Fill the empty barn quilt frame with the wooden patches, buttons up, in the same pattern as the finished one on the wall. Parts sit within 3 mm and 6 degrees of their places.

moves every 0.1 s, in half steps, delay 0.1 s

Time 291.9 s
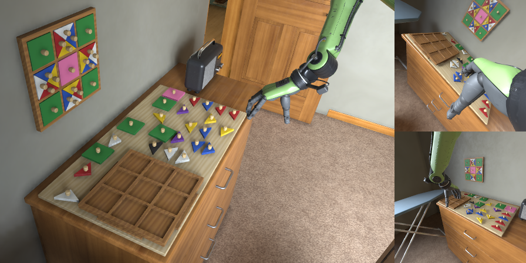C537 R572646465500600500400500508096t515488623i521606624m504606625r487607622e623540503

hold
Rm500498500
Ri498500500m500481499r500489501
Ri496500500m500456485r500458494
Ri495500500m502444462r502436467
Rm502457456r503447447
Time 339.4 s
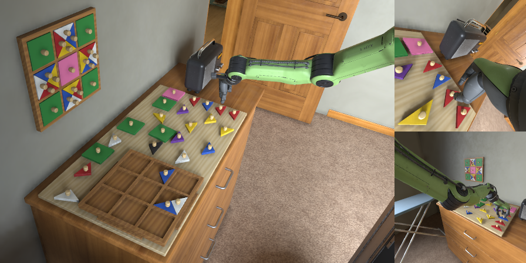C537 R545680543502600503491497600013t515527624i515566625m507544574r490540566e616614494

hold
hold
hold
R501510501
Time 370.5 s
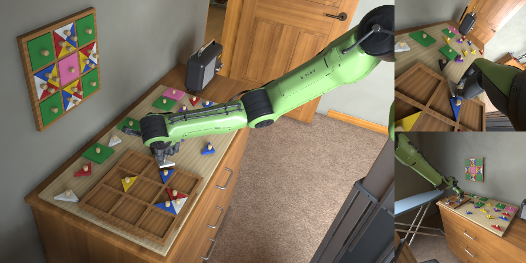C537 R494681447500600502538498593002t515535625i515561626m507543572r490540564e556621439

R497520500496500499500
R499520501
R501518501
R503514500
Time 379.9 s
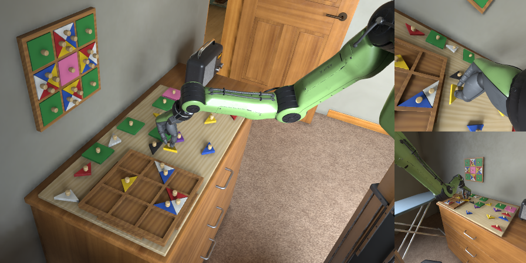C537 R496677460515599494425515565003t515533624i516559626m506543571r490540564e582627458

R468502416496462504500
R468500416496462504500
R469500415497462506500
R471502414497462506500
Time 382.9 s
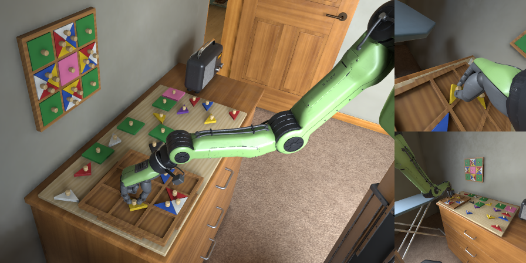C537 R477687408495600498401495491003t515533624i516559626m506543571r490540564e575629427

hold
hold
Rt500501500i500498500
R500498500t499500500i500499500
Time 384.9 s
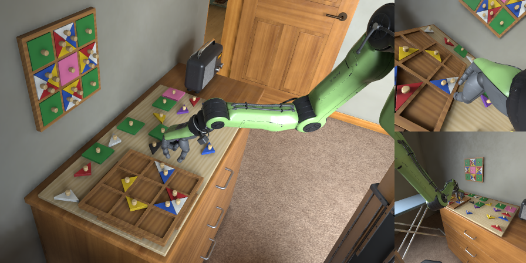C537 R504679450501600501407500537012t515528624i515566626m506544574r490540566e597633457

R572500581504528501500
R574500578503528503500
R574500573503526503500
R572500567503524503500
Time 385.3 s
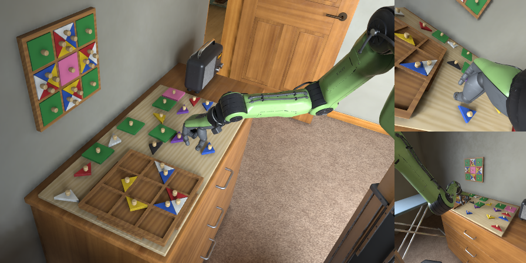C537 R519680467499600502416498555012t515528624i515567626m506544574r490540566e609628473

R563498553501520501500
R552498539500516503500
R537500526499512501500
R523502514500508500500
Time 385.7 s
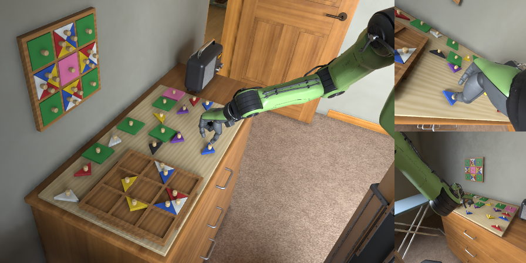C537 R531679477498600503424496565012t515528624i515567626m506544574r490540566e619619486

R511500506
R504500501
hold
hold
R500510500499498499500
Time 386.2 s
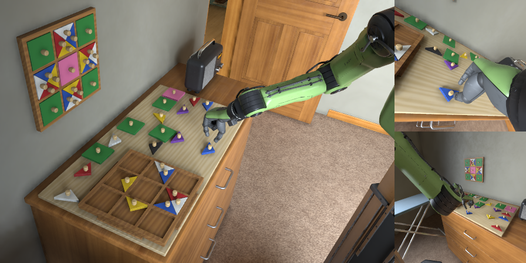C537 R533679479498600503426497567012t515528624i515567626m506544574r490540566e621617488

R500522500
R501536499497496497500
R503542500497494497500
R503536500
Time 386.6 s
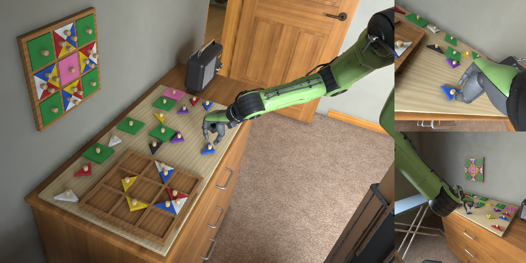C537 R533684479499600502425498566012t515528624i515567626m506544574r490540566e621618486

R500524500497496500500
R500512500
R500504500
R500500500
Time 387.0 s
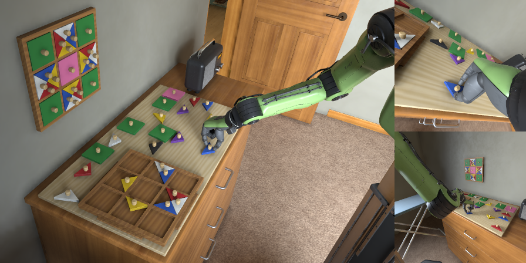C537 R534689479500600500423500564012t515528624i515567626m506544574r490540566e622620484

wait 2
R499502499t500505500i500493499
R496502499
hold
Rt500504500i500496500
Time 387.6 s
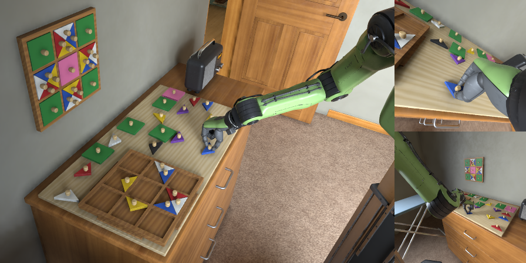C537 R533690479500600500423500564005t515532624i516560625m506544574r490540566e621621483

Rt500504500i500497500
Rt500504500i500496500
Rt500501499i500499499m500500499
R500498500m500500498r500500499
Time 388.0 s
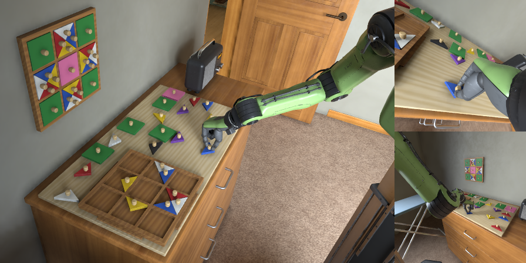C537 R533689478500600500423500564003t515534625i516559626m506544574r490540566e621621483

R500490500r500500498
R499476499503502500500i500499500m500500498
R496454501506504503500
R489438511507508504500
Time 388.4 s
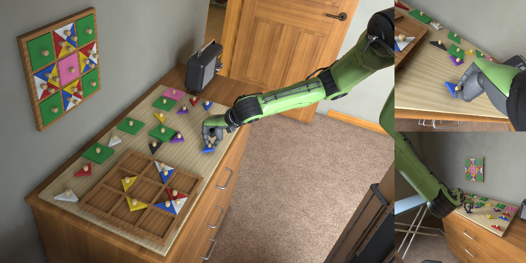C537 R533686479500600501424499564004t515533624i516559625m506544572r490540564e621620484

R471450531507518504500
R456472549506530503500
R446490559504536501500
R446496559503536500500
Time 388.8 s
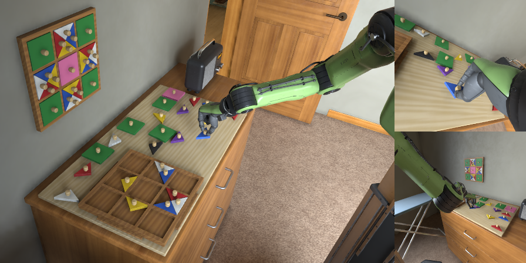C537 R526678486497600506434494575004t515533624i516559625m506544572r490540564e616617487

R450498555501536501500
R456496552499536501500t501502500
R461496546499534501500
R466498542497530500500
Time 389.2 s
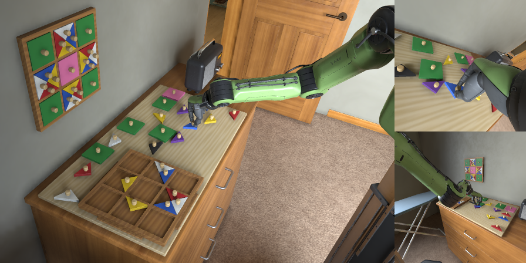C537 R516678497499600506456494589003t515533624i516559625m506544572r490540564e603620483

R473498532497526500500i500498500
R480496522497522500500t500502500
R489496514499514499500r500501499
R494498508499508499500i501497499
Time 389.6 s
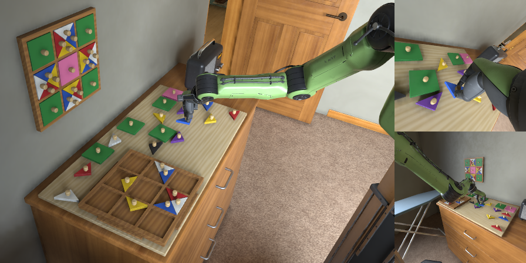C537 R511678502500600504472496596003t515533624i516559626m506544572r490540564e593620479

R499498504500504500500t500503499
hold
hold
R500500500
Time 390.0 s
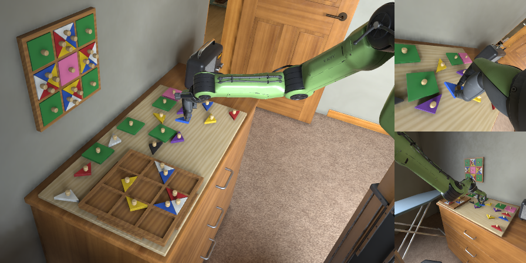C537 R510678503500600504474496597003t515533624i516559626m506544572r490541563e591620479

hold
B500500507
B500500518
B500500533
R497498497 B500500545
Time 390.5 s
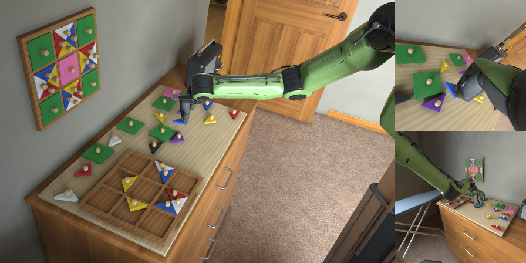C537 R507678499500600504471496596003t515533624i516559626m506544572r490541563e589620478

B500500557
R499500496 B500500566
R500500497500500500500 B500500573
B500500578
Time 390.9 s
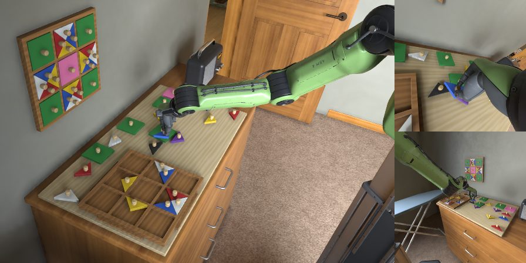C537 R491678475500600503456497590003t515533624i516559626m506544572r490541563e577620468

R499498499 B500500581
B500500581
B500500578
B500500573
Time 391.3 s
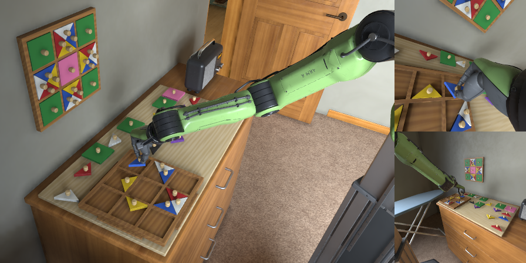C537 R476677438499600503437497577003t515533624i516559626m506544572r490541563e561620451

B500500567
B500500558
R501500501 B500500546
B500500534
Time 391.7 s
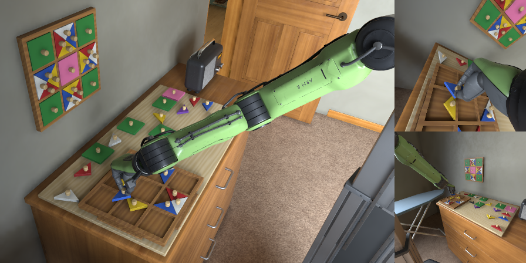C537 R470677407498600503424497564003t515533624i516559626m506544572r490541563e551620434

B500500521
R501500501
R500500503
hold
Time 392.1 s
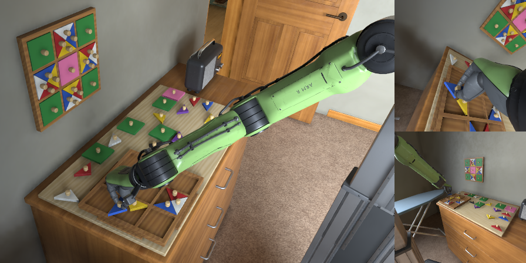C537 R470677398498600503420496560003t515533624i516559626m506544572r490541563e549620428

hold
hold
R501500510501504501500
R503502520501506501500
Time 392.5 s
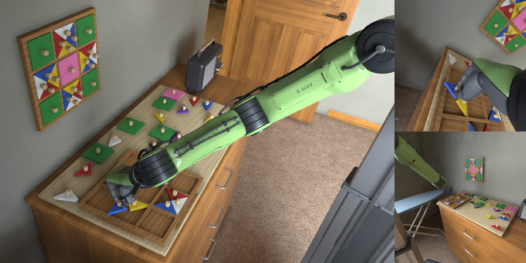C537 R470678399498600503421496561003t515533624i516559626m506544572r490541563e549620428

R504506533504510501500
R504512538503512500500
R503516528
R501516513500504500500
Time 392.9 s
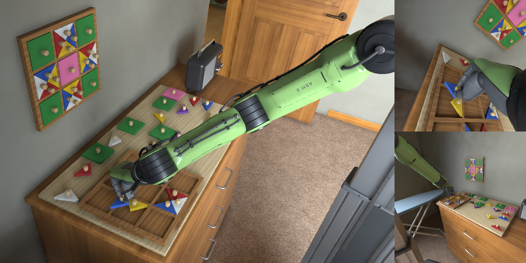C537 R470679405497600505425494566003t515533624i516559626m506544572r490541563e549619431

hold
R500502500
R500500500
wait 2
R500508497497498500500
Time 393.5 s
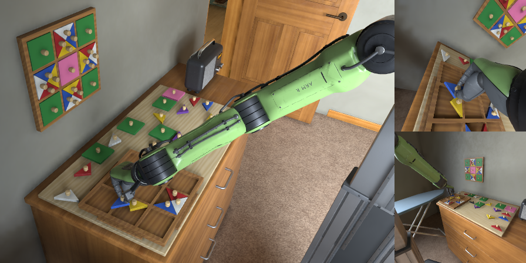C537 R470681406498600505426495567003t515533624i516559626m506544572r490541563e549619431

R500518494
R501522496496498499500
R500522497
R500520500497500500500
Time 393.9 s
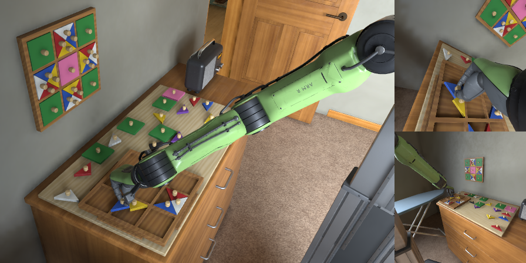C537 R470684405498600503425496566003t515533624i516559626m506544572r490541563e550620430

R499514501
R500508503500502500500
hold
R500500500
